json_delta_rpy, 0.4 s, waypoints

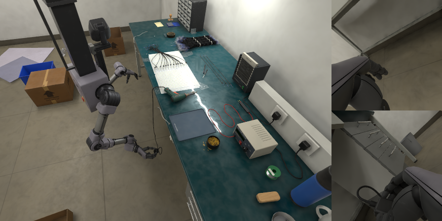R 210 -429 304, 93 -35 -10, -36 -93 -2, 30, tips 14 24 124, 22 69 125, 5 69 125, -12 43 56, -28 40 51. L 440 310 463, 0 0 -100, -100 0 0, 96, tips 15 12 123, 26 -105 124, 5 -106 125, -16 -106 122, -40 -102 103. Base. Camera -172 -1086 1603, 41 55 -73, 80 -60 0

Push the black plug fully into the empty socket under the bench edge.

{"right": {"position": {"x": 0.7, "y": -15.4, "z": 86.7}, "rotation": {"roll": -11.6, "pitch": -26.5, "yaw": 3.1}, "grip": 0.16, "thumb": {"thumb_x": 5.5, "thumb_y": 36.9, "thumb_z": -14.1}, "index": {"index_x": -2.0, "index_y": -18.8, "index_z": -6.0}, "middle": {"middle_x": 0.0, "middle_y": -18.7, "middle_z": -7.9}, "ring": {"ring_x": 0.2, "ring_y": 0.1, "ring_z": 0.0}, "little": {"little_x": 0.0, "little_y": 1.0, "little_z": -1.0}}, "left": {"position": {"x": -0.2, "y": -0.1, "z": 0.2}, "thumb": {"thumb_x": 0.0, "thumb_y": -0.1, "thumb_z": 0.0}, "index": {"index_x": 0.0, "index_y": 0.1, "index_z": 0.0}, "middle": {"middle_x": 0.0, "middle_y": 0.1, "middle_z": 0.0}}, "base": {"forward": -0.1, "left": 0.0, "turn_left": 0.0}}
